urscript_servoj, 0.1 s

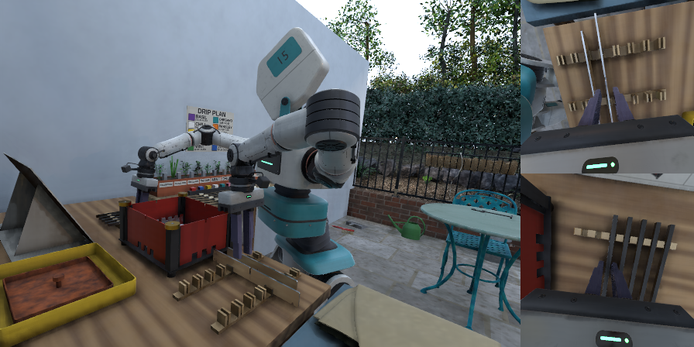R joints 107 41 -123 80 -74 64 4, 572 -275 28, 12 7 -99, 48 -88 0, 19. L joints 122 49 -119 138 -77 78 19, 288 206 78, -5 9 -99, 88 47 0, 28. Torso joints 290. Base. Camera 500 822 387, -37 -92 -14, -93 36 7
servoj([1.8598, 0.7082, -2.1417, 1.3902, -1.2848, 1.1097, 0.0779]) # right
rq_move(218) # right
servoj([2.1323, 0.8602, -2.0783, 2.4042, -1.3370, 1.3651, 0.3338]) # left
rq_move(199) # left
set_torso([0.290])
set_base([0.000, 0.000, 0.0000])

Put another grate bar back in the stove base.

servoj([1.8576, 0.7100, -2.1428, 1.3926, -1.2876, 1.1059, 0.0792]) # right
rq_move(255) # right
set_base([0.000, 0.000, 0.0003])
